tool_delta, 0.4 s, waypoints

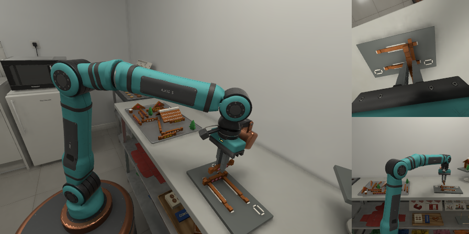R 177 375 431, 0 100 1, -46 -1 89, 11. Camera 473, 2 42 91, 100 -5 0

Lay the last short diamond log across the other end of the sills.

R508411534501500501489
